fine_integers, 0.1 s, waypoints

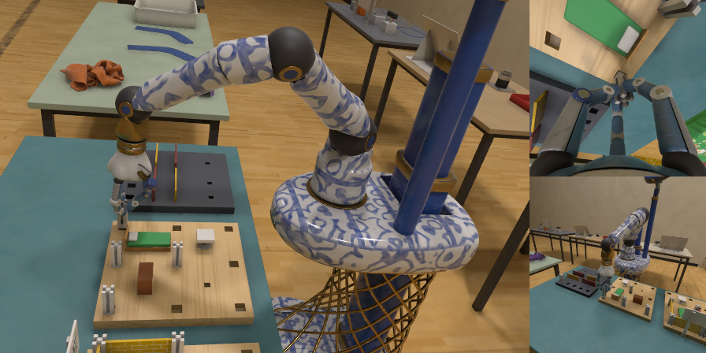R 577 50 61, 7 1 -100, 100 1 7, 10, tips 0 -5 144, 14 8 146, -15 8 145. Base. Camera 497 920 692, -22 -83 -51, -98 17 15
57740,4960,6139,21749,22069,858,964,0,-453,14443,1446,781,14551,-1544,821,14516,0,0,0

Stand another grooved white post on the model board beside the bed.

57679,4881,5086,21703,22105,850,0,0,450,13940,-649,-24,13350,446,91,13414,7,-15,0
